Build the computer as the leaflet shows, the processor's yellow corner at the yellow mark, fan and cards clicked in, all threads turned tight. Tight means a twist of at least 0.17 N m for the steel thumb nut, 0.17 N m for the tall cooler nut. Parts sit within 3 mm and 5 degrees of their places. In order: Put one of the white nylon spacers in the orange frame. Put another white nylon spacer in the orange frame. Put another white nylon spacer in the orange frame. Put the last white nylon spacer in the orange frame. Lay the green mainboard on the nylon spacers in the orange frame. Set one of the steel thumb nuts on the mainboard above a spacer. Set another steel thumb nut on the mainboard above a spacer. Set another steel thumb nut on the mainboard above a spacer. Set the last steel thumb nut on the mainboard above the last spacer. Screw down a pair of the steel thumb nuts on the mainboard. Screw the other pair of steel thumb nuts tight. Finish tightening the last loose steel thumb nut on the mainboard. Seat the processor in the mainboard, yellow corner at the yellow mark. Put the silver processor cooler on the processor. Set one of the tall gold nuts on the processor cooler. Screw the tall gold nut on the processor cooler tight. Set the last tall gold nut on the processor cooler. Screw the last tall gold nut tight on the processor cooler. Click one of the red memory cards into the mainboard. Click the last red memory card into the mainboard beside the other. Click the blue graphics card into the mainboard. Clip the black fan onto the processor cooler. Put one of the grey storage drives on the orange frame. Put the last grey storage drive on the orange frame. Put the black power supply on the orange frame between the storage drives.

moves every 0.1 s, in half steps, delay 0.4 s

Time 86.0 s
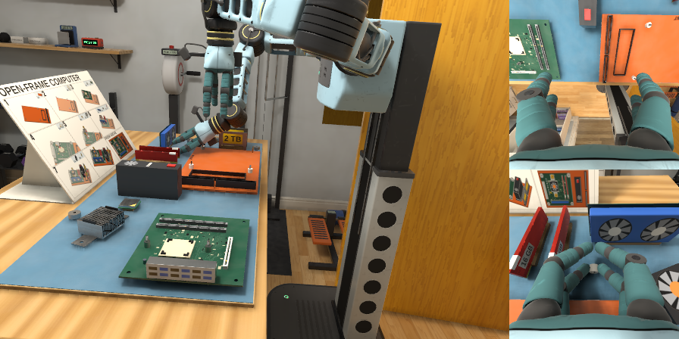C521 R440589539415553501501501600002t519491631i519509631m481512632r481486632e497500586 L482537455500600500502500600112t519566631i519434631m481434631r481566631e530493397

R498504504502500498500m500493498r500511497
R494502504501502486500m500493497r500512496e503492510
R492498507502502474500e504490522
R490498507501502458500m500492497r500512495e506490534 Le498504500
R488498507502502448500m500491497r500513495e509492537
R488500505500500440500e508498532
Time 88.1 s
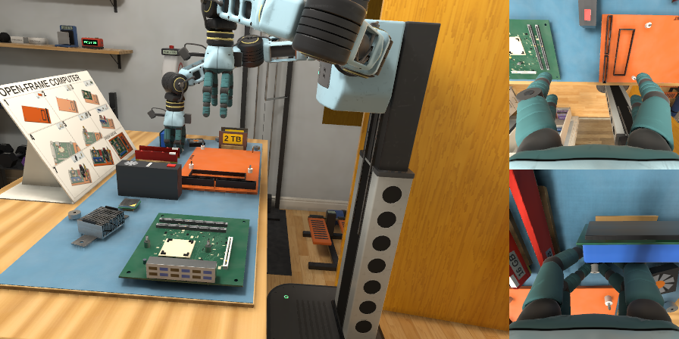C521 R436592540498600500502500600003t519490631i519510631m481513632r481489632e497509580 L482537455500600500502500600112t519566631i519434631m481434631r481566631e530494397

Rt500498500i500503500m500500499r500499499
Ri500502500m500501500r500499500
Ri500501500m500502501r500498501
Ri500499500m500503501r500497501
Rt500502500i500496499m500502502r500499501
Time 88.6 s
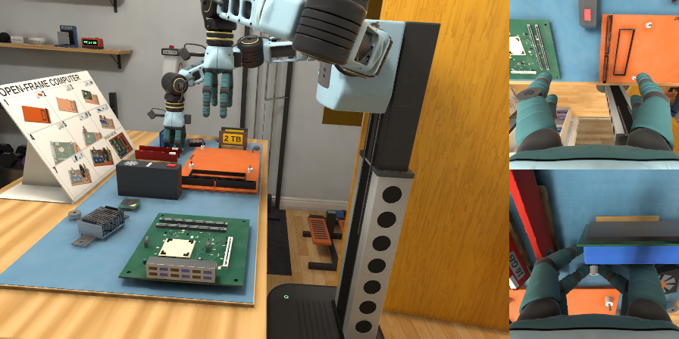C521 R436592540499600501502499600022t519481631i519519631m481513628r481486628e497510580 L482537455500600500502500600112t519566631i519434631m481434631r481566631e530494397

Rt500503499i500495499m500500501
Rm500500501
Rt500499501i500502501m500504502r500497502
Ri500503501
R504498502
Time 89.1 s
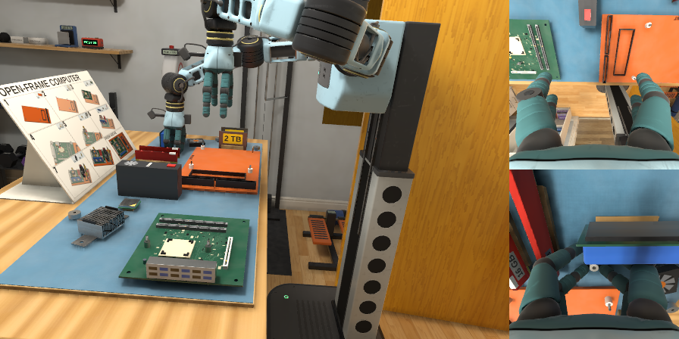C521 R436592540499600501502499600023t519480631i519519631m481515629r481484629e497510580 L482537455500600500502500600112t519566631i519434631m481434631r481566631e530494397

Rt500499500r500498501
hold
hold
R504482502r500498500
R508466501i500501500m500501500
R526456502
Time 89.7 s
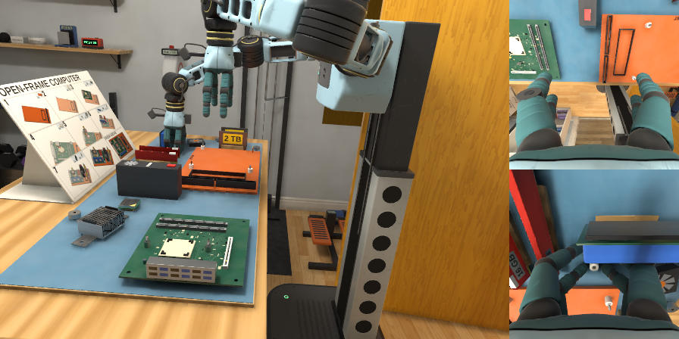C521 R436592540499600501502499600022t519480631i519519631m481519631r481481631e497510580 L482537455500600500502500600112t519566631i519434631m481434631r481566631e530494397

R546462503500500498500
R550480503
R540496503498500496500
R526504502
hold
hold
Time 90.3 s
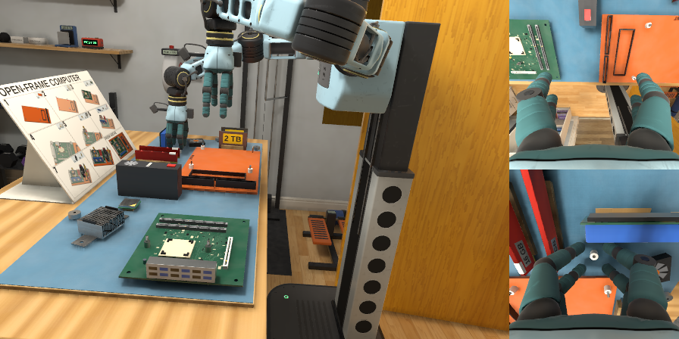C521 R439586540498600501502499600024t519480631i519520631m481520631r481480631e497505585 L482537455500600500502500600112t519566631i519434631m481434631r481566631e530494397

hold
hold
R502520502
R500538500t500505500i500495500m500495500r500505500
R500538500502498500500
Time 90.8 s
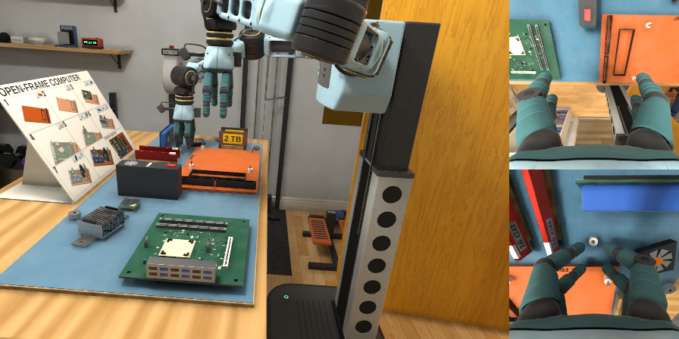C521 R445586540500600500502500600024t519480631i519520631m481520631r481479631e497503589 L482537455500600500502500600112t519566631i519434631m481434631r481566631e530494397

R502526500t500505500i500495500m500495500
Rt500505500i500495500m500495500r500505500
Rt500505500i500495500m500495500r500505500
Ri500495500m500495500r500505500
Rt500501499i500498499m500499499r500501499
Rt500505497i500492496m500494497r500506497
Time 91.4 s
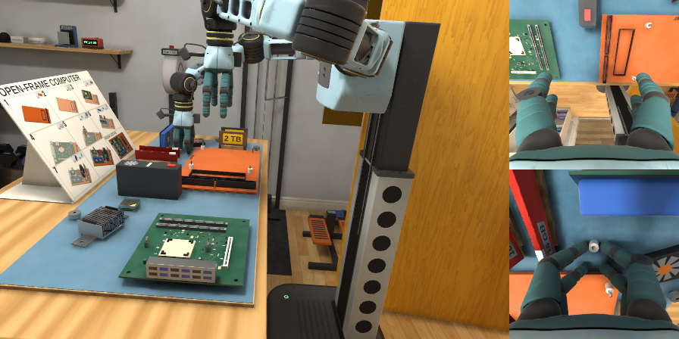C521 R444591539500600500501500600015t519485631i519516631m481516631r481484631e497507587 L482537455500600500502500600112t519566631i519434631m481434631r481566631e530494397

Rt500509496i500486494m500489495r500511495
R502484502t500511496i500483493m500486494r500513494
R502454502498502500500t500510496i500484493m500490495
R522434502498510500500i500484493
R560432502500522500500e511442547
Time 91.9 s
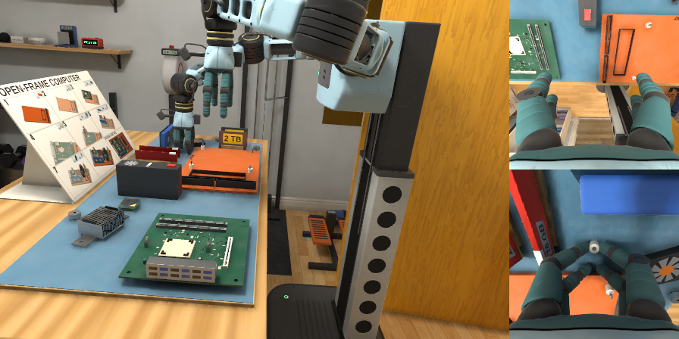C521 R444592539500600501501499600010t519487631i519513631m481510630r481489630e497507587 L482537455500600500502500600112t519566631i519434631m481434631r481566631e530494397

R598450501500536500500e516440557
R626472501500544498500
R640488500500548498500
R646496500500550496500
R648498500500550496500
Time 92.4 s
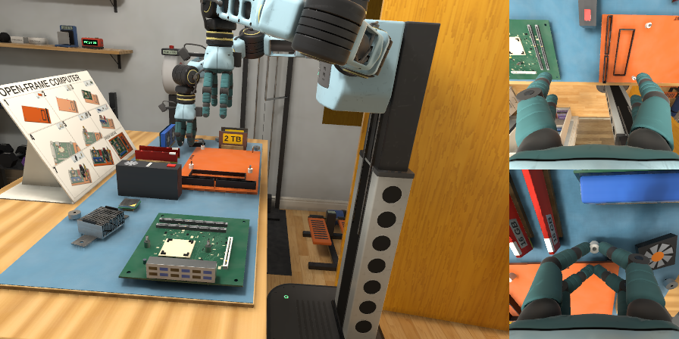C521 R446585539500600500504500600008t519489630i519512631m481505628r481494628e498501591 L482537455500600500502500600112t519566631i519434631m481434631r481566631e530494397

R648498500500550496500
R650500500500550496500e516476525
R648500500500550498500e511482513
R636500501502546498500
R616500500502540496500
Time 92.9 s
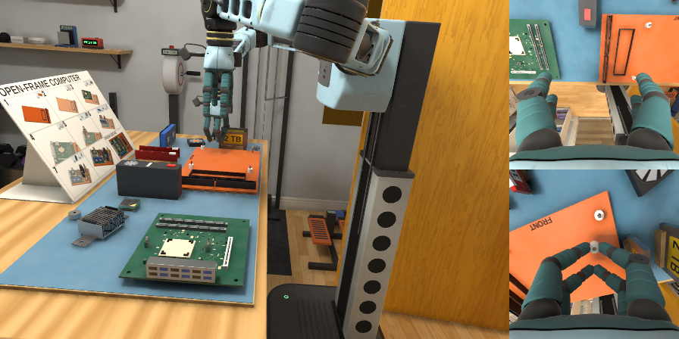C521 R474580539499600500538500593008t519489630i519512631m481505628r481494628e502492603 L482537455500600500502500600112t519566631i519434631m481434631r481566631e530493397

R584500500500528496500
R548500501
R522500502500506498500
hold
hold
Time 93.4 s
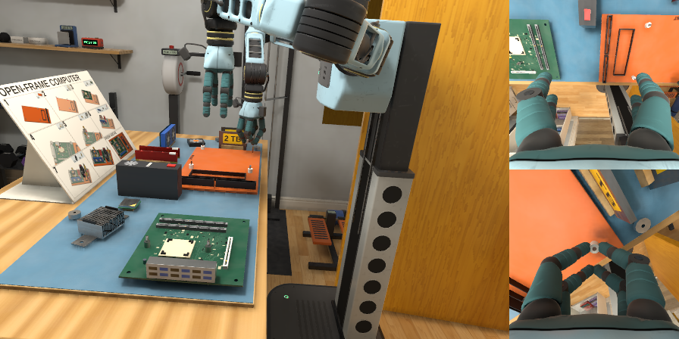C521 R503580539499600500566500575008t519489630i519512631m481505628r481494628e505489606 L482537455500600500502500600112t519566631i519434631m481434631r481566631e530494397

hold
R493504511500500498500
R485508519498500498500
R485512519
R491512513
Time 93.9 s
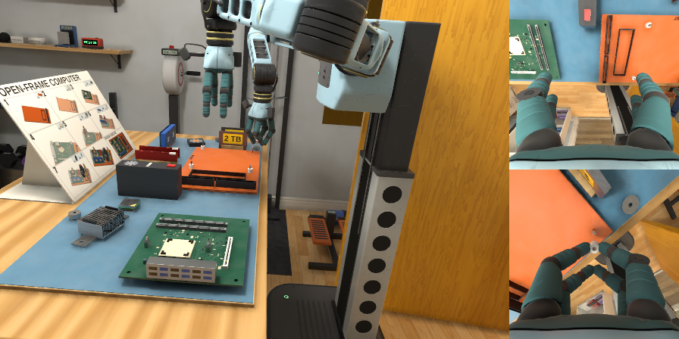C521 R509580539501600500571499570008t519489630i519512631m481505628r481494628e505489606 L482537455500600500502500600112t519566631i519434631m481434631r481566631e530494397

R498512506
R500514502
R502520502
R502528502
R502528502
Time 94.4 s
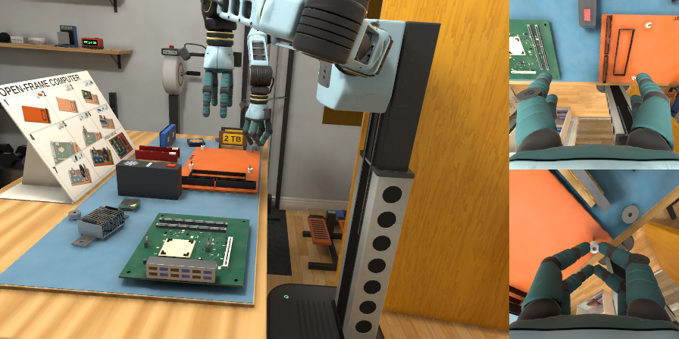C521 R506582542502600499571499570008t519489630i519512631m481505628r481494628e506490609 L482537456500600500502500600112t519566631i519434631m481434631r481566631e530494397

R502526502
hold
R502508500
hold
hold
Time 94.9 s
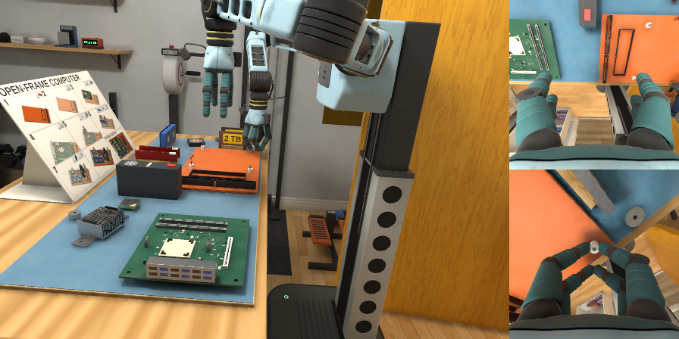C521 R506586542502600500571499570008t519489630i519512631m481505628r481494628e505493608 L482537455500600500502500600112t519566631i519434631m481434631r481566631e530494397

hold
Rt500507497i500487495m500494497r500507497 L502518506t500494500i500506500m500506500r500494500
Rt500502499i500496498m500498499r500502499 L501536512t500488500i500512500m500512500r500488500
Rt500499500i500501500m500501500r500499500 L501552516t500488500i500512500m500512500r500488500
Rt500497500i500503500m500503500r500497500 L499556516t500489500i500511500m500511500r500489500
Rt500495500i500505500m500505500r500495500 L499558516t500489500i500511500m500511500r500489500
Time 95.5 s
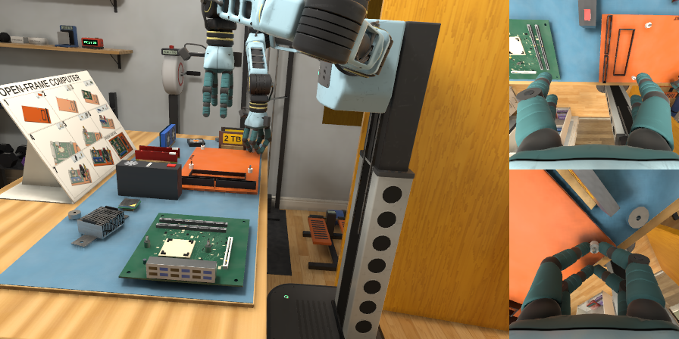C521 R506589542502600499571499570008t519489630i519512631m481505628r481494628e504494607 L482537455500600500502500600112t519566631i519434631m481434631r481566631e530494397

R502494502t500493500i500506500m500509501r500492501 L499556516t500489500i500511500m500511500r500489500
R502470504t500495500i500504500m500510502r500492502e506478506 L501556518t500489500i500511500m500511500r500489500e486508507
R501442508m500508502r500493502 L501556518t500489500i500511500m500511500r500489500
R495412518r500495502 L501556516t500489500i500511500m500511500r500489500
R488394533m500503501 L501558516t500488500i500511500m500511500r500489500
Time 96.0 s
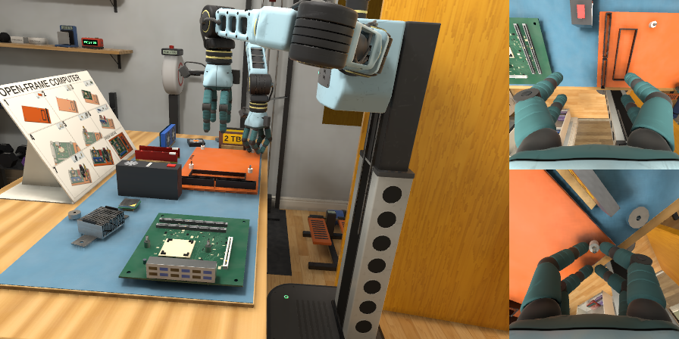C521 R506589542502600499571499570016t519484631i519516631m481509629r481490628e504494607 L481548458501600500502500600080t519547631i519451631m481451631r481549631e528496398

R481388551 L501558516t500488500i500512500m500512500r500488500
R475394570r500499500 L499556518t500488500i500512500m500512500r500488500
R468418588 L499556518t500494500i500512500m500512500r500488500
R461444605502500500500 L499556518t500496499i500506499m500506499r500494499
R456470617e589518574 L499558516t500498499
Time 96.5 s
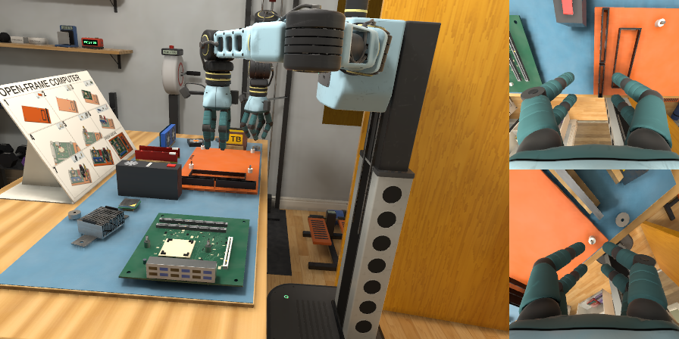C521 R505574545501600499571500570023t519480631i519519631m481518631r481482631e509487613 L481560461501600500502500600047t519530631i519467632m481467632r481534632e525499400

R452486624e585536564 L499556516t500493499i500507498m500507498r500493498
R453496626e582548558 L501556512t500501500i500501500m500501500r500499500
R453500628502500502500e575546545 L501552510t500495499i500509498m500509498r500491498
R453502628 L502536506t500502501i500499501m500499501r500501501e491510509
R454502621 Le494500504
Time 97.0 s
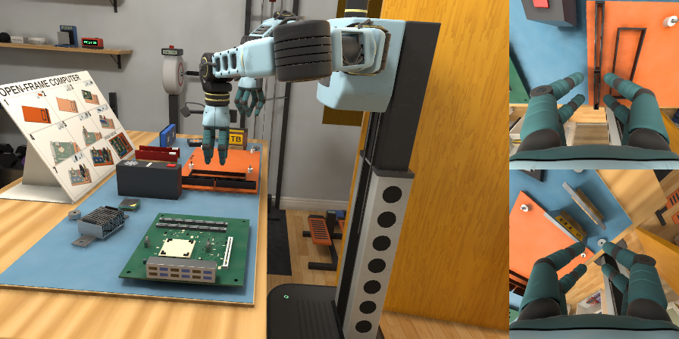C521 R497560565501600499571500570023t519480631i519519631m481519631r481481631e527484630 L480572465501600500502500600026t519520631i519478631m481478631r481522631e522503402

R463508601 L502506500t500503501
R473514576e519526509
R487514545
hold
hold
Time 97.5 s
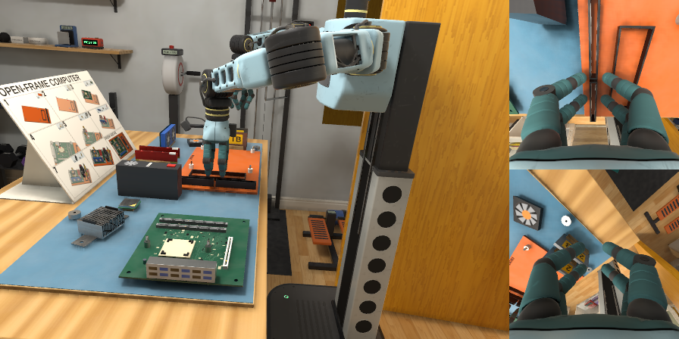C521 R486560590500600498571501570023t519480631i519519631m481519631r481481631e543492640 L480581467500600500502500600021t519519631i519481631m481481631r481519631e519506404

hold
hold
hold
hold
R500498498 L504498500
hold
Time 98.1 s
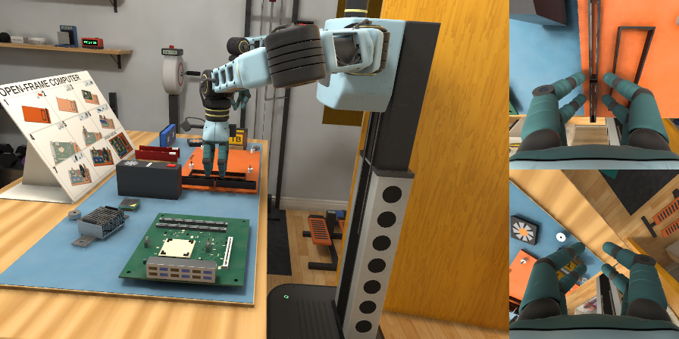C521 R484562598500600500571500570023t519480631i519519631m481519631r481481631e546496641 L480581467500600500502500600023t519520631i519480631m481480631r481520631e519505404

hold
R502500498 L502498498
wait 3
L500518498
L500536496
L499546492500502500500
L499540490
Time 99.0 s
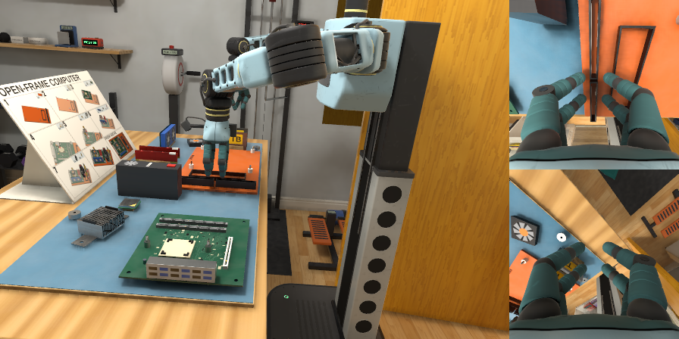C521 R484562597500600500571500570023t519480631i519519631m481519631r481481631e545496641 L480581467500600500502500600023t519520631i519480631m481480631r481520631e519505404

L501526486
L501512482
hold
hold
Lr500497499
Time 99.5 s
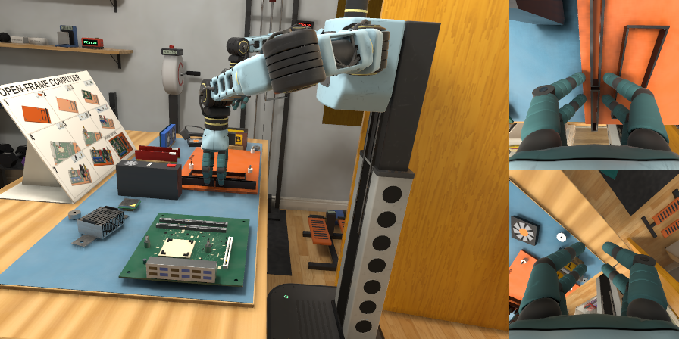C521 R483562597500600500571500570023t519480631i519519631m481519631r481481631e545496641 L480586466500600500502500600023t519520631i519480631m481480631r481520631e519508405

L502502494t500497499
Lt500496499r500496499
Lr500495499
L502500494t500495499
L501500490r500494499
L501500488
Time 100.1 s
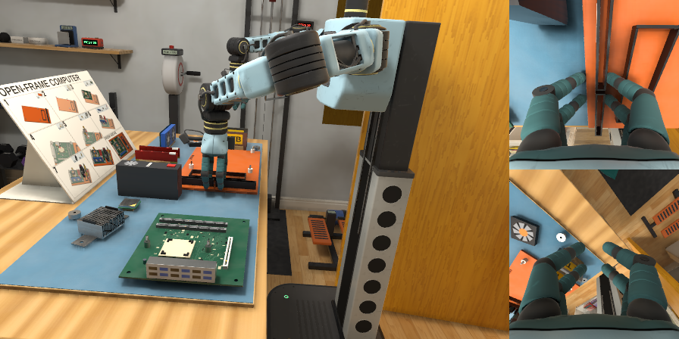C521 R484562598500600500571500570023t519480631i519519631m481519631r481481631e545496641 L479588464500600500503500600026t519523632i519480631m481480631r481523632e520508404

L503502484t500494498r500493498
L503502484t500493498r500492498
Lr500491498
Lt500491498r500490498
Lt500493498i500506498m500506498r500490497
Lt500490497i500512496m500512496r500485495
Lt500486496i500517494m500517494r500480493
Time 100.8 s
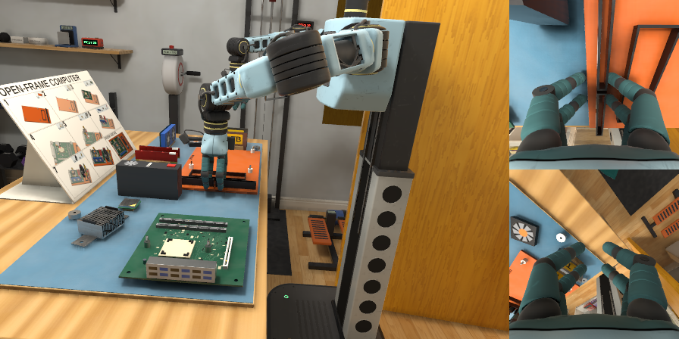C521 R484562598500600499571500570023t519480631i519519631m481519631r481481631e545496641 L479588464500600500503500600027t519524632i519480631m481480631r481524632e521508403

L501502490
L502500502t500489497i500506498m500506498r500484495
L503500514t500494498i500498501m500498501r500490497
L503500516t500497499i500496502m500495502r500494498
Lt500499499i500495501m500495501r500497499
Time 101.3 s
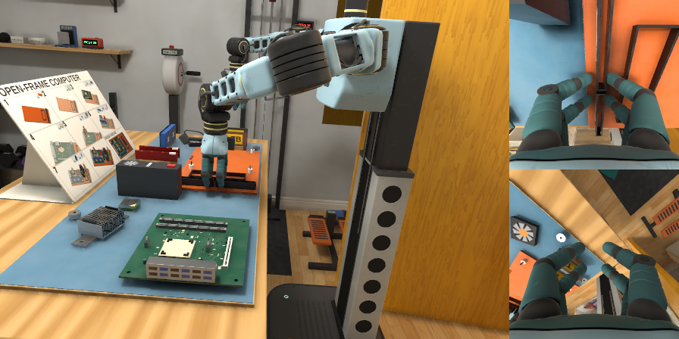C521 R484562598500600499571500570023t519480631i519519631m481519631r481481631e545496641 L479588463500600501503499600012t519521631i519493627m481493627r481522631e521508403

Lt500502500i500497501m500497501r500501500
L502498504i500497501m500497501
Lt500502501i500492502m500492502r500504501
Li500492502m500491502
L502484496t500505501i500489501m500489501r500506501
